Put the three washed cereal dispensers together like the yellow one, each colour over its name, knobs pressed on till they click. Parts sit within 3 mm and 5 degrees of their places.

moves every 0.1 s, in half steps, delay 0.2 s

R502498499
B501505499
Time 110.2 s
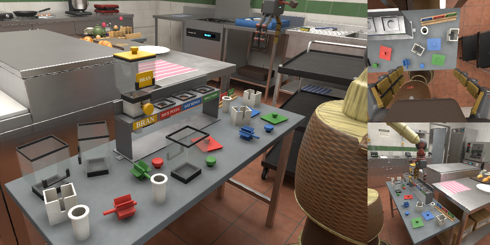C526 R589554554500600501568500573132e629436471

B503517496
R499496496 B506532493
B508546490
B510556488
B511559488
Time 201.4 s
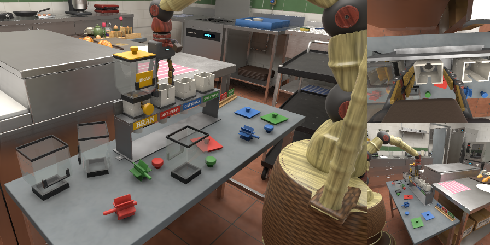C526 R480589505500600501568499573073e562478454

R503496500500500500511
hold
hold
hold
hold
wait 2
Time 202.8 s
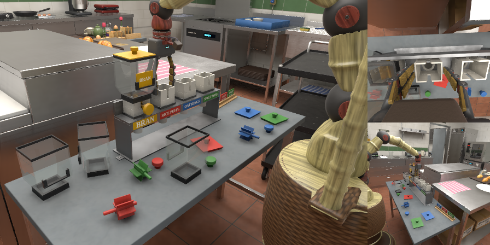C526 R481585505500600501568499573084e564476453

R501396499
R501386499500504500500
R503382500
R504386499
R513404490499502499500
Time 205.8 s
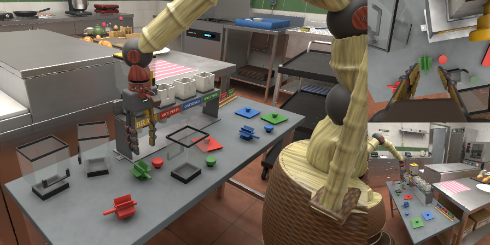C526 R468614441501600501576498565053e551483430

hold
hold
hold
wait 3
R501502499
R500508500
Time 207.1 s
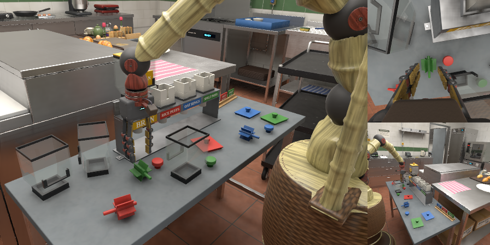C526 R466620440500600500576500565053e548485430

R503530500
R503520500
R503510500
R503502500
hold
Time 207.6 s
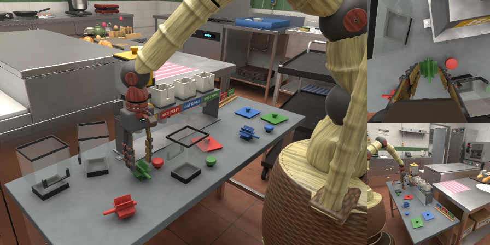C526 R466627440500600500576500565053e545489431

R503498500500500500473
Re487496501
hold
hold
hold
hold
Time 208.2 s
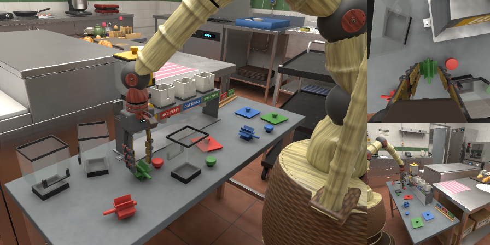C526 R467628440500600500576500565048e544488431

hold
hold
hold
R501496499501500501495
hold
R503496500
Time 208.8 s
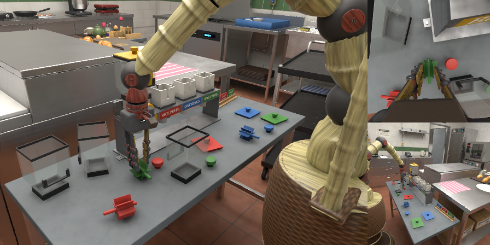C526 R467628440500600500576500565030e544488431

hold
hold
hold
hold
R503488500
R504476499
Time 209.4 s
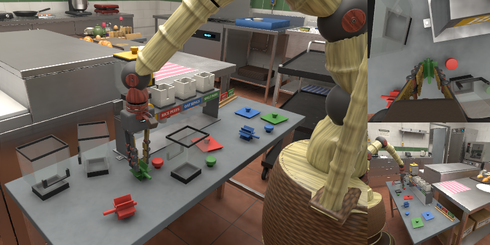C526 R466628440500600500576500565030e544488431

R504452496
R509432492
R514408489499498499500
R520392486
R520382483500498500500
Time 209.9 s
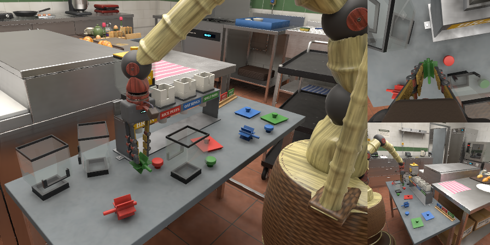C526 R468615439499600500576500565030e551482429

R520380483500498500500
R522380482
R521380485499498499500
R523386489
R525394498499496499500
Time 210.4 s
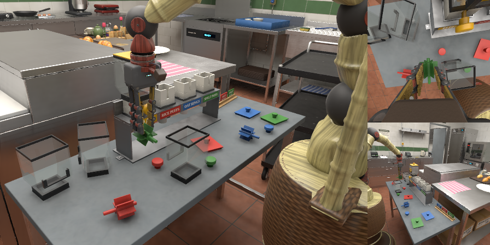C526 R473586435499600500575501566030e567471426

R532416519
R540438545
R548466576501498499500
R552482594
R556496604501498499500
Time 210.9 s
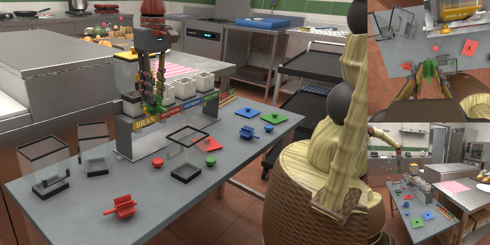C526 R481568442499600500573501568030e580465427

R556496604500498500500
R558496606
R556496607501498499500
R553498610
R549498611501498499500
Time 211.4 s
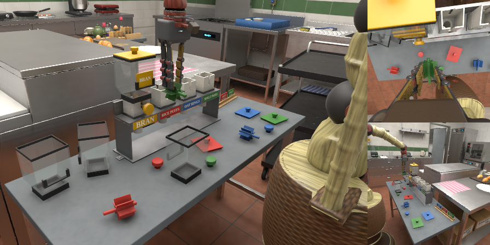C526 R495568468499600499572501569030e587463433

R545498612503498500500
R542498612503496500500
R541498614
R539498615
R541498617501498499500
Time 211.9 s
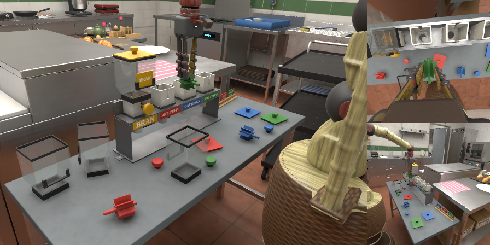C526 R505568496499600499571501571030e587464440

R541498617
R539498615503498500500
R541498614503498500500
R541498614
R539498612503498500500
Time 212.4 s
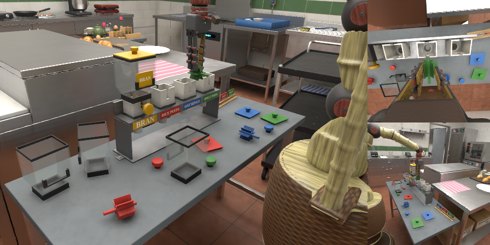C526 R515568525499600499569501572030e584468453

R535498602
R532498588501498501500
R523498564500498500500
R516498540
R507498516
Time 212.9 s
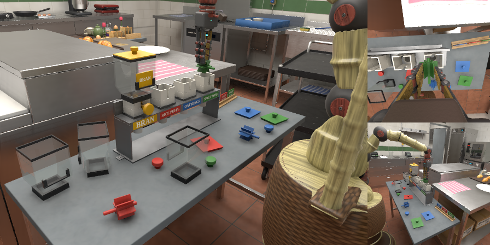C526 R523568549499600499568501573030e582473466

R503496503503500500500
hold
hold
hold
hold
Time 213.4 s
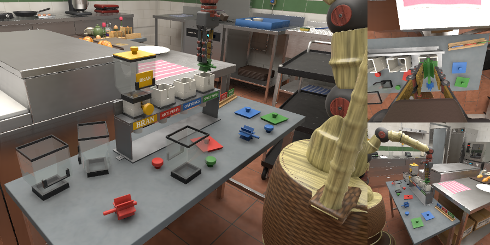C526 R524568551499600500568500573030e582473467

hold
R500498497
hold
hold
R501496499
hold
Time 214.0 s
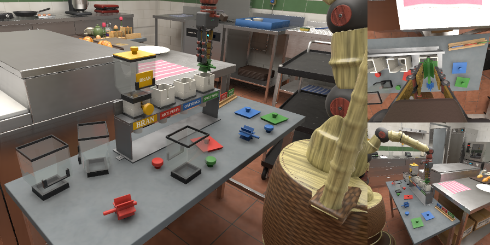C526 R523568551499600500568500573030e582474467

hold
R501496499
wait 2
R501500499
R501506499
R501514499499498499500
R501518499
R501524499
R501526499
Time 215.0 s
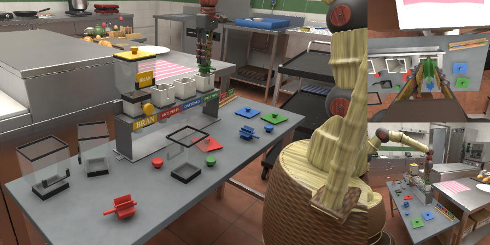C526 R523571551500600499568500574030e581474468

R503528497
R503528497
R504528496
R504526499
R504524499
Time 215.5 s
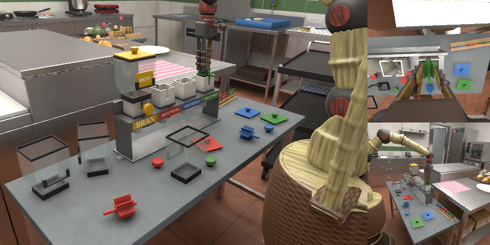C526 R523579551500600499568500574030e580476470

R501524499
R501522499
R501520499
R501512499
R501506499
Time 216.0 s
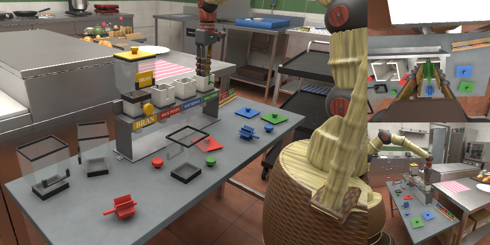C526 R523585551500600499568500574030e579478471

hold
R501498499
hold
hold
R501496499500500500510
R501496499500500500505
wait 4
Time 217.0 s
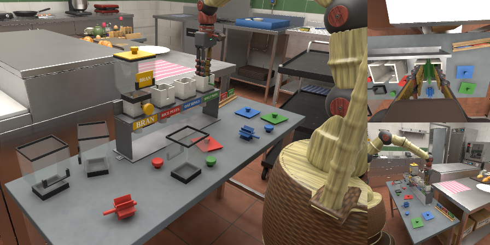C526 R523587551500600499568500574030e578478472

hold
hold
hold
hold
R501494499
R501488499
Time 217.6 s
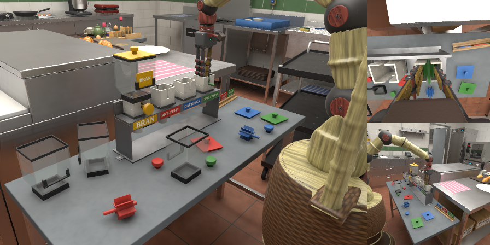C526 R523587551500600499568500574035e578478472

R501480499
R501472499
R503472500
R503476500
R501484499
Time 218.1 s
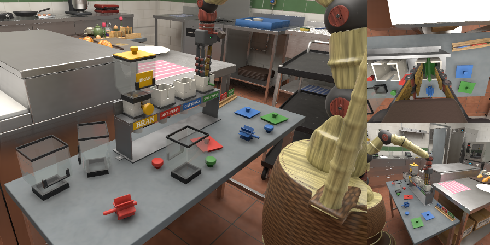C526 R523583551500600499568500574035e579477471

hold
R501496499
hold
hold
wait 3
R509490492
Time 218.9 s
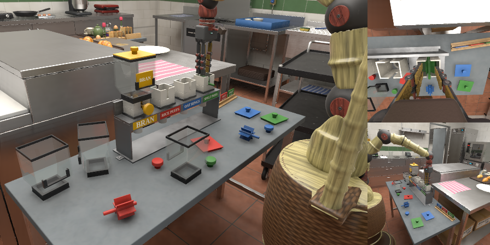C526 R523581551500600499568500574035e579476470

R517482483500500500518
R536472468
R552468453
R568472437
R578480428
R580498425
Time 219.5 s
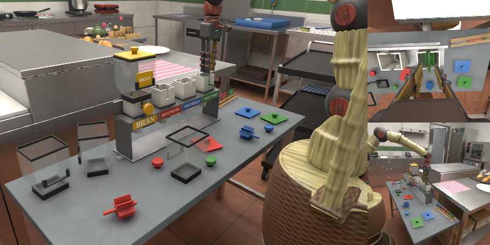C526 R531576544500600500568500574039e587470460

R578516428
R572544433499502499500
R565562443
R557580447
R553588451501500499500
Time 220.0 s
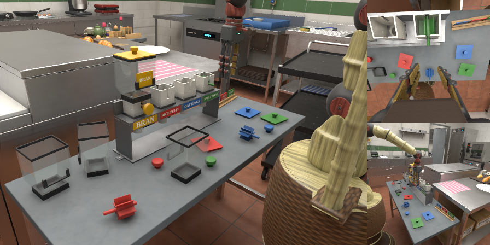C526 R550581526500600500568500573053e598465446

R552592453
R550590454
R545584457
R539572462
R530550474
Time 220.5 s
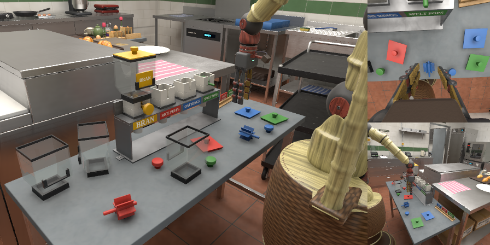C526 R562604515500600500568499573053e600467445

R520530483
R509512492
R504502496
hold
hold
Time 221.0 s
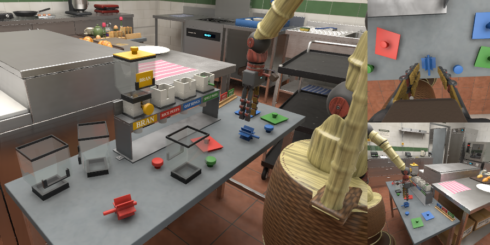C526 R568614510500600501568499573053e600469447

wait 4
R500502500
R500508500499498501500
R500518500
R501526501
R503534500
R501538499
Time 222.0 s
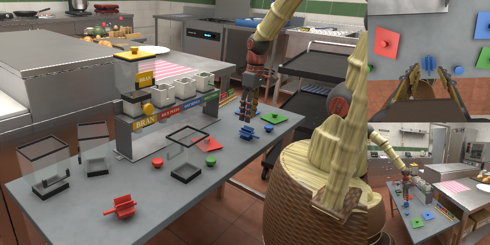C526 R567617510500600500567500574053e598470450

R501536499
R501530499
R501520499
R501512499
R501504499
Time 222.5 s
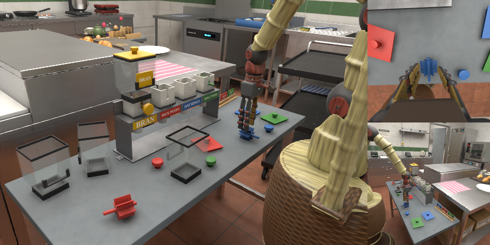C526 R567626510500600500567500574053e596473456

hold
hold
R501496499500498500473
hold
hold
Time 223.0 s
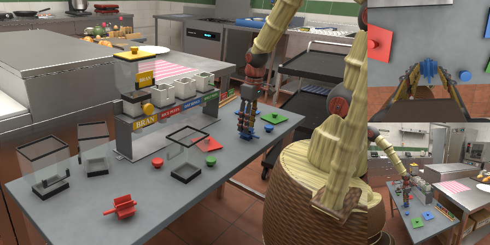C526 R568627510500600500567500574053e595474456

hold
hold
R501498499
hold
hold
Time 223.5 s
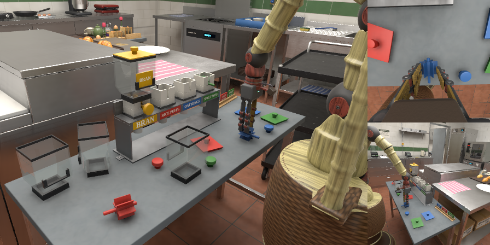C526 R567627510500600500567500574035e595474456

hold
hold
R501498499501500501495
hold
hold
hold
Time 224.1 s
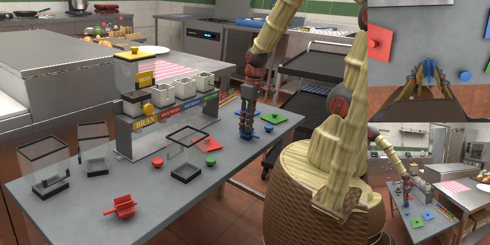C526 R568627510500600500567500574030e595474456

hold
hold
R500490500
R497480500
R489460503
R480442505
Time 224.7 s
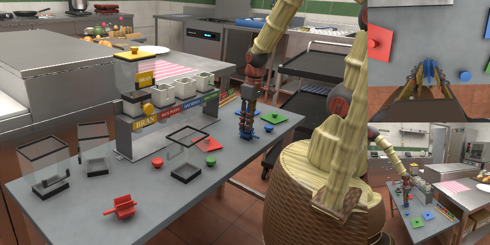C526 R567627510500600500567500574030e596473455

R464422512
R455412513
R446406516
R440404516497502500500
R439404517
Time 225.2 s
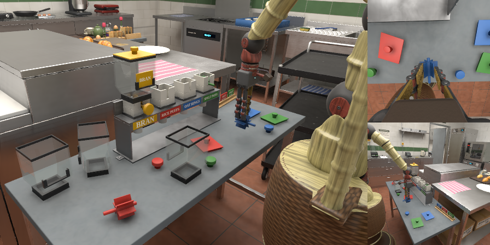C526 R559610512500600501567500574030e598468447

R440404519
R442404517
R443402516501500501500
R440404516
R440406516
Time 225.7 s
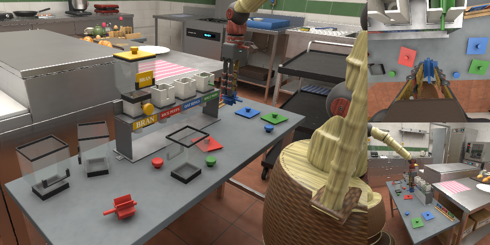C526 R544586517500600500567500574030e597465443

R437412519
R433422520
R422442523
R412464524
R406486527
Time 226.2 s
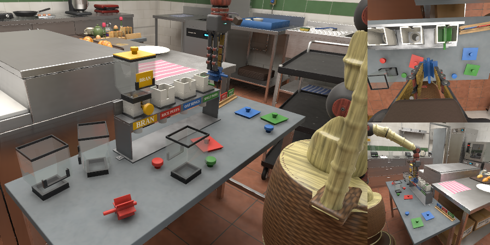C526 R528565521500600500567500574030e591464447

R406502527
R423514521
R443522516
R470522509500502503500
R489520503
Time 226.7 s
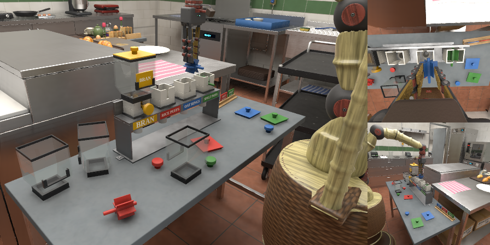C526 R505564528501600500567500574030e577471457

R499510501
hold
R503498500
hold
hold
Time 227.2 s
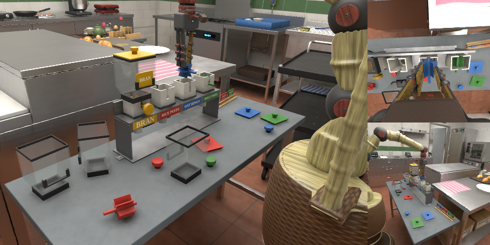C526 R502568528499600500568501573030e575472458

hold
hold
R506496500
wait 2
R503496500
hold
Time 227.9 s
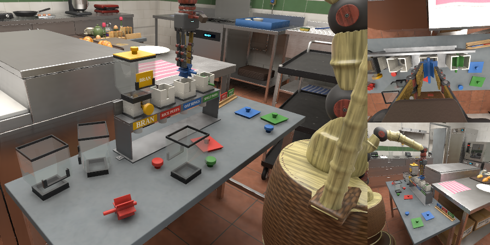C526 R502568528500600500568501573030e576472458

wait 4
R503500500
R503504500501500499500
R504512499
R503518497499500499500
R503524497499500499500
R503528500
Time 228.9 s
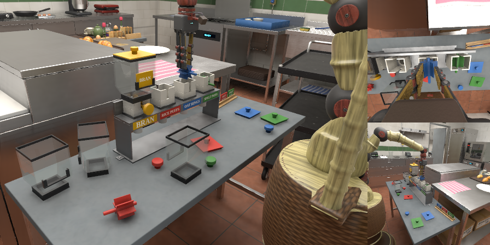C526 R502570528501600500568500573030e575473459

R503528500
R504526499
R504526499
R504526499
R504526499
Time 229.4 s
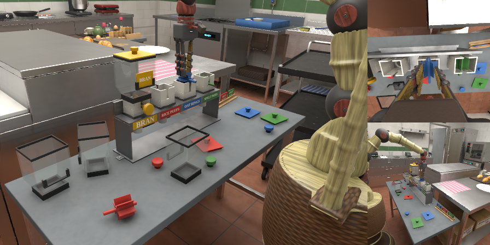C526 R502578528501600500568500573030e573474460

R504524499
R503522500
R503518500
R503512500
R503506500
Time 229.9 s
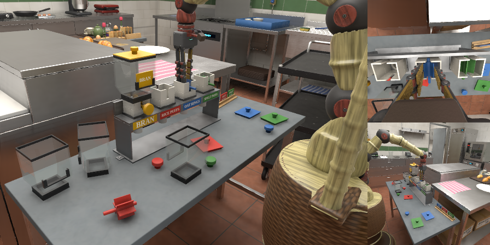C526 R502585528501600499568500573030e572476461

hold
hold
R503498500
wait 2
R503496500500500500510
R503496500500500500505
